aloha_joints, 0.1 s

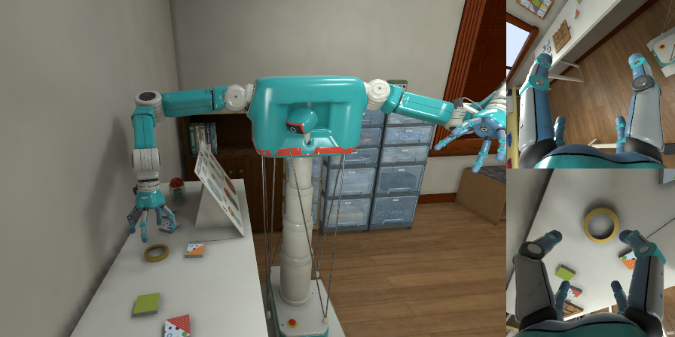R joints 17 89 -40 99 81 -57 -69, 379 -551 112, 17 -2 -99, 6 100 -1, 104, tips 0 -59 123, 59 0 123, 0 59 123, -59 0 123. L joints 37 66 -13 100 -73 78 -135, 484 301 358, 26 -69 -67, -96 -27 -10, 126, tips 0 73 123, 73 0 123, 0 -73 123, -73 0 123. Torso joints 558. Base. Camera 1093 -292 562, -94 7 -35, 8 100 -2
[0.645, 1.156, -0.220, 1.748, -1.277, 1.355, -2.358, 1.00, 0.000, 0.073, 0.123, 0.073, 0.000, 0.123, 0.000, -0.073, 0.123, -0.073, 0.000, 0.123, 0.290, 1.548, -0.697, 1.735, 1.413, -0.995, -1.205, 0.83, 0.000, -0.059, 0.123, 0.059, 0.000, 0.123, 0.000, 0.059, 0.123, -0.059, 0.000, 0.123, 0.558, 0.000, 0.000, 0.000]

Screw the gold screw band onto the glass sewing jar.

[0.644, 1.156, -0.220, 1.749, -1.276, 1.355, -2.358, 1.00, 0.000, 0.073, 0.123, 0.073, 0.000, 0.123, 0.000, -0.073, 0.123, -0.073, 0.000, 0.123, 0.347, 1.451, -0.760, 1.604, 1.439, -1.120, -1.500, 0.83, 0.000, -0.059, 0.123, 0.059, 0.000, 0.123, 0.000, 0.059, 0.123, -0.059, 0.000, 0.123, 0.558, 0.000, 0.000, 0.000]
